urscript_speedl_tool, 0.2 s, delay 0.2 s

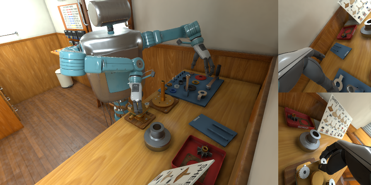R -41 456 556, 1 100 1, -14 1 -99, 15, tips 13 30 124, 25 57 124, 7 63 125. L 303 346 720, 0 100 0, -44 0 90, 96, tips 15 12 123, 24 -106 124, 6 -106 125. Base. Camera 1397, -5 54 84, 100 9 0

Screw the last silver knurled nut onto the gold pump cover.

speedl(in_tool([-0.002, -0.003, -0.005, 0.01, 0.03, 2.03]), a=5) # right
rq_move(255) # right
set_thumb([0.000, 0.000, 0.000]) # right
set_index([0.000, 0.000, 0.000]) # right
set_middle([0.000, 0.000, 0.000]) # right
speedl(in_tool([0.000, 0.000, 0.000, 0.00, 0.00, 0.00]), a=5) # left
rq_move(0) # left
set_thumb([0.000, 0.000, 0.000]) # left
set_index([0.000, 0.000, 0.000]) # left
set_middle([0.000, 0.000, 0.000]) # left
set_base([0.000, 0.000, 0.00])
